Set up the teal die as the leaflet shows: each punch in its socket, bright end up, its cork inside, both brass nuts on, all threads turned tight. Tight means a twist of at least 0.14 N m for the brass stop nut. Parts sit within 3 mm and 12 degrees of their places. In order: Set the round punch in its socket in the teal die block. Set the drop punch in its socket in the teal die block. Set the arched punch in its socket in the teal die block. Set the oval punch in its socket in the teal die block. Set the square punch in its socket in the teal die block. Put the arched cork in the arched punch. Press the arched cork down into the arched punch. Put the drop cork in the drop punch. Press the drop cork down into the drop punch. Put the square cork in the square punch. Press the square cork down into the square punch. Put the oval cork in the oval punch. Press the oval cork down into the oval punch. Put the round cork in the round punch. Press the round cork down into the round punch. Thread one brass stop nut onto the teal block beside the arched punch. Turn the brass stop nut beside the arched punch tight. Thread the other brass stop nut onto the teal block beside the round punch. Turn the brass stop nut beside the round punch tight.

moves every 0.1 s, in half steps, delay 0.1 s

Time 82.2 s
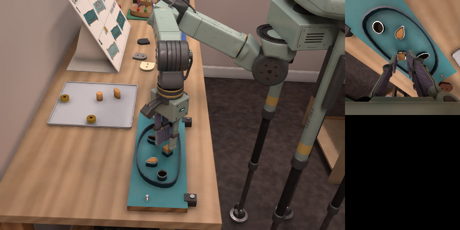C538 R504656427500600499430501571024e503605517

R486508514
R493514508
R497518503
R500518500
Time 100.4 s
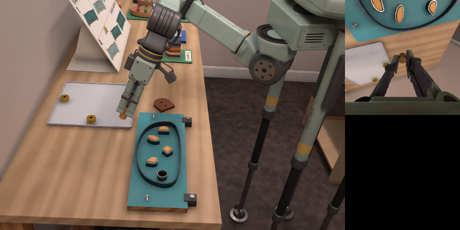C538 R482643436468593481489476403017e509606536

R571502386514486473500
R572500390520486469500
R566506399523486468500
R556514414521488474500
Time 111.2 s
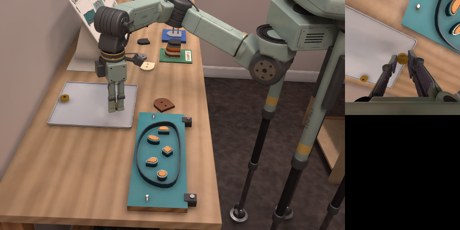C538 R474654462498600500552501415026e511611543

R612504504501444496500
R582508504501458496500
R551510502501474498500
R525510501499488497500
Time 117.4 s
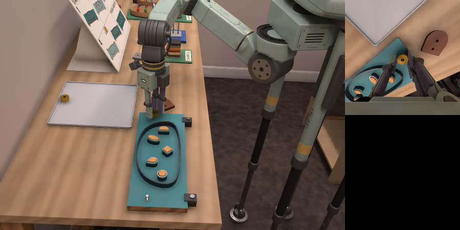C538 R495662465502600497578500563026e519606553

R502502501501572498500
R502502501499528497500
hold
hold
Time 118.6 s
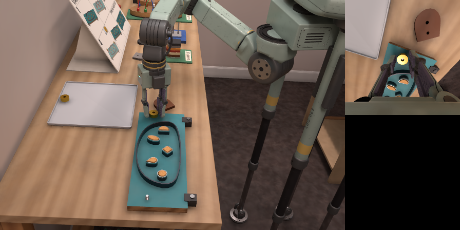C538 R495662465501600496594500535034e520606554

R500500500500482500500
R500502500499438502500
R502502501500400504500
R503502499500384504500
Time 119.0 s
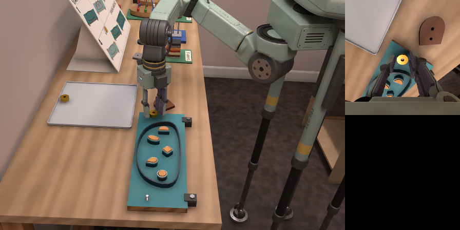C538 R495662465501600497573501569034e518610554

R500502500499380504500e480552497
R500500500499380502500
R500500500499382502500e493512495
R500500500500382504500
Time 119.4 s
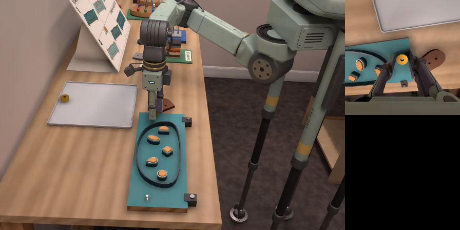C538 R495662465502600497495503600034e515617553

R500500500499380504500e502494501
R500502500499380502500e500498500
R500500500499380502500e501492498
R500500500499380504500e499500497
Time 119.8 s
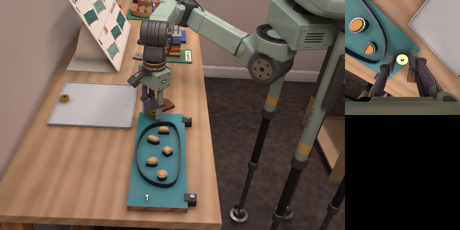C538 R495662465502600498420502559034e515617553

R500500500499382504500e503492499
R500500500499382502500e501496498
R500500500501380503500e497502497
R500500500501380503500e499498497
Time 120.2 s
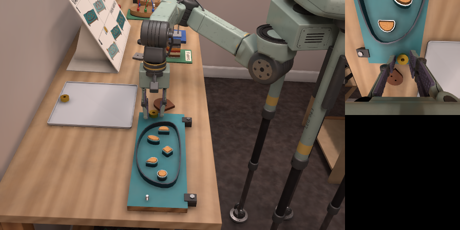C538 R495662465501600499401501487034e515616552

R500500500499380502500e500498500
R500500500499382502500e502496501
R500500500499384502500e498506499
R500500500502380501500e501494498
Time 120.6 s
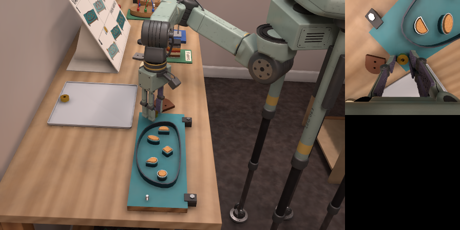C538 R495662465500600499455499411034e515617552

R500500500502380501500e497502497
R500500500501382503500e501494498
R500500500500382500500e500500500
R500500500500380500500
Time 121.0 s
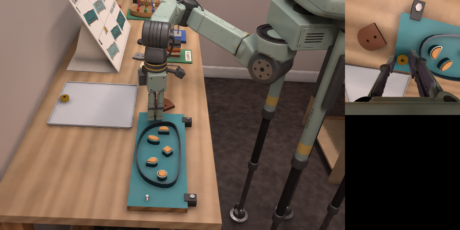C538 R495662465500600500540500408034e515616552

R501500498500400500500
R500500500500444500500
hold
hold
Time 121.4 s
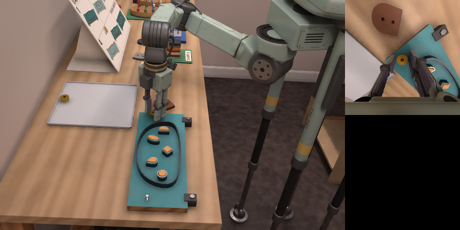C538 R495662465500600500577500436034e513620551

hold
R500500500500500500486
hold
hold
hold
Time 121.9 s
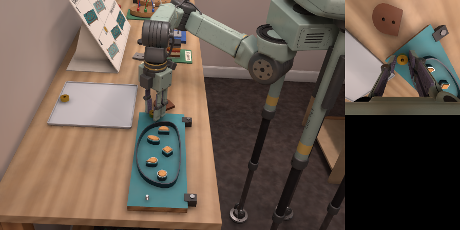C538 R495662465500600500577500436027e513620552

hold
hold
R500500500500518500500
R500500500500562500490
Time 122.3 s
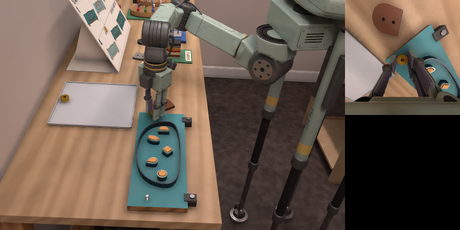C538 R495662465500600500574500433026e513620552

R500500500500602500500
R500500500500616500500
R500500500500618500500e517450500
R500500500500618500500
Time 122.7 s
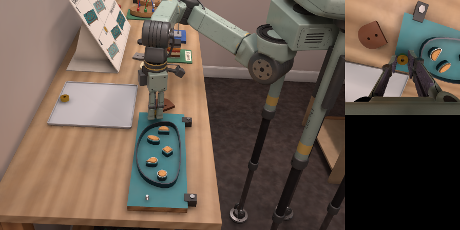C538 R495662465500600500514500401026e515614552

R500500500500618500500
R500500500500620500500e510476497
R500500500500620500500e505488498
R500500500500620500500e496506499
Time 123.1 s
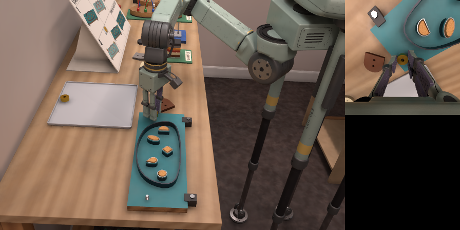C538 R495662465500600500427500432026e519605552

R500500500500622500500e500496500
R499500502500620500500e498504499
R501500503500618500500e504494501
R501500503500618500500e500502500
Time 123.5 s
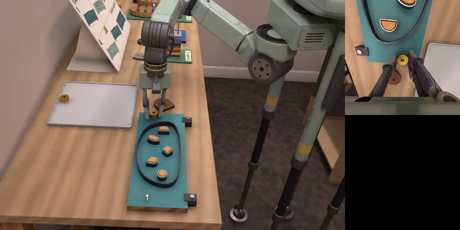C538 R495662465500600500401500513026e519605552

R502500501501620498500e498502499
R502500501501620498500e497506501
R502500501500618500500e502498501
R502500501500622500500e501502503
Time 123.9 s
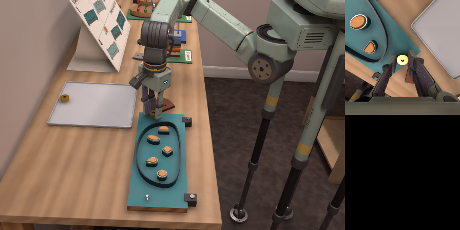C538 R495662465500600500438500578026e518606552

R502500501500618500500e502496501
R502500501501620498500e499500502
R502500501498620499500e497508501
R502500501500620500500e499504502
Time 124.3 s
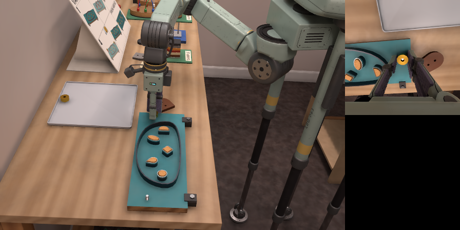C538 R495662465500600500530500595026e518606552

R502500501500620500500e500502500
R502500501500618500500e502498501
R502500501498602499500
R502500501498556499500
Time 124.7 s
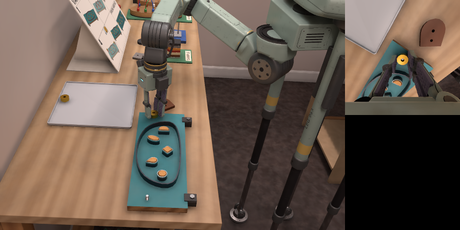C538 R495662465500600500591501542026e519604552

hold
hold
R502500501500498500510
R502500501501498498508
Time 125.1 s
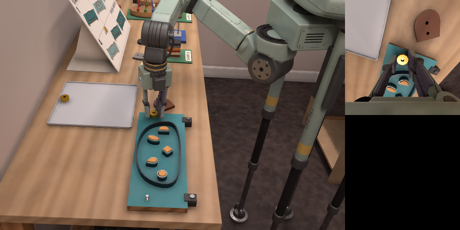C538 R495662465500600499594501535027e520604552

hold
R500500500500500500500
R500500500500498500500
R500500500500462500500
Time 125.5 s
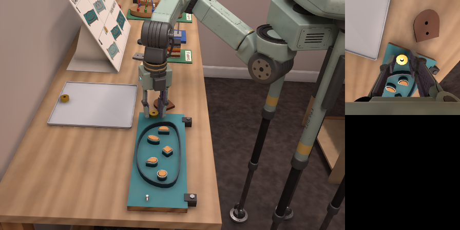C538 R495662465500600500594500535034e520604552

R498500499500414500500
R498500499500388500500
R500500500500384500500e479550498
R503502499500382500500
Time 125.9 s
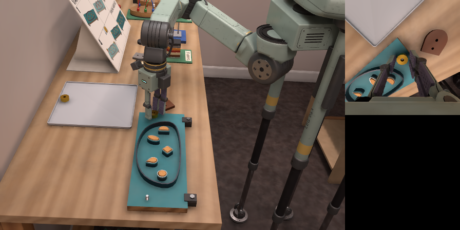C538 R495662465501600500546500589034e516612552

R500502500500382500500e488530498
R500500500500378500500e496508499
R500498500500380500500e500498500
R500500500500380500500e502494501
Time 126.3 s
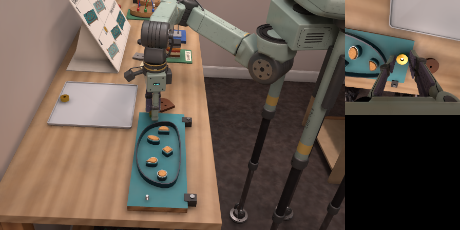C538 R495662465501600500472500596034e515616552

R500500500500382500500
R500500500500382500500e501498503
R501500498500382500500
R500500500500382500500e502494501
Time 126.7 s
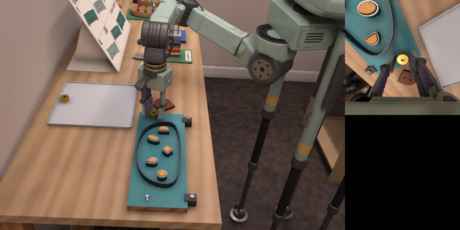C538 R495662465500600501405500531034e514616552

R500502500498380499500e502498501
R499500502500382500500e505490504
R500500500500380500500e500500500
R500500500500382500500e500500500
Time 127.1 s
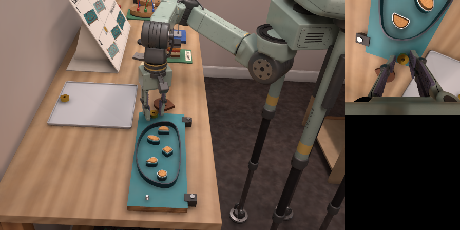C538 R495662465500600501416500446034e515615552

R500500500500384500500e500502500
R500500500500380500500e498506499
R500500500500380500500e500500500
R498500499500380500500e497508501
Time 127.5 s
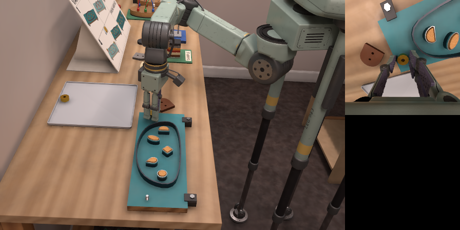C538 R495662465500600500487500401034e515616552

R500500500500382500500e502494501
R501500498500382500500
R500498500500384500500e494520500
R500500500500422500500
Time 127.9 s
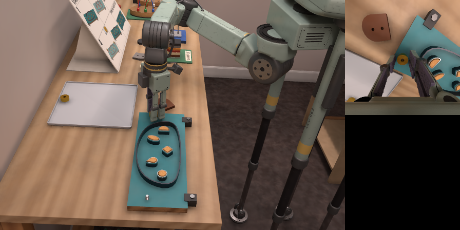C538 R495662465500600500566500425034e514618552

R500502500500466500500
hold
R500500500
R500500500500500500486
hold
